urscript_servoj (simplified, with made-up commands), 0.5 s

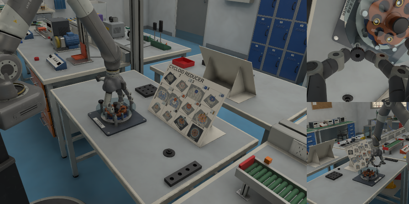R joints 7 32 -25 125 19 33 -60, 434 -206 123, 0 0 -100, 100 -2 0, 25, tips 0 -26 176, 30 95 176, 0 22 178, -30 100 174. Torso joints 833. Base. Camera -371 -853 722, 77 41 -48, 48 -88 2
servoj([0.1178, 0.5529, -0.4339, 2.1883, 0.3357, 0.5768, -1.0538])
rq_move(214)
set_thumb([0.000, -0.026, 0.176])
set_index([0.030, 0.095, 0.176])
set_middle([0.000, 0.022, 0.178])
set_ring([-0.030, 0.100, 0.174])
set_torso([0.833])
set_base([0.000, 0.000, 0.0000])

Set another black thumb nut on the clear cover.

servoj([0.1281, 0.5594, -0.4215, 2.1921, 0.3518, 0.5603, -1.0582])
rq_move(239)
set_thumb([0.000, -0.019, 0.174])
set_index([0.030, 0.094, 0.176])
set_middle([0.000, 0.010, 0.174])
set_ring([-0.030, 0.095, 0.176])
set_base([0.000, 0.000, -0.0002])
